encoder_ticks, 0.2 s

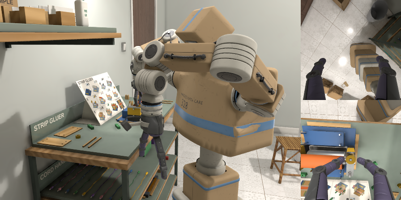R joints 38 137 -61 119 -60 25 41, 94 -599 945, 0 0 -100, 66 75 0, 32, tips 0 -24 146, 0 24 146. L joints 125 26 -106 101 -84 29 -109, 391 219 995, 0 0 -100, 0 -100 0, 126, tips 0 75 146, 0 -74 147. Torso joints 442. Base. Camera 689 853 1354, -41 -88 -24, -91 42 -1
2481,3612,1359,3403,1368,2334,2511,32,0,-24,146,0,24,146,3474,2349,838,3192,1092,2375,812,126,0,75,146,0,-74,147,442,0,0,2048

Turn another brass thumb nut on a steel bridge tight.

2456,3626,1351,3407,1403,2341,2180,31,0,-24,146,0,24,146,3474,2349,838,3192,1092,2376,812,126,0,75,146,0,-74,147,442,0,0,2048
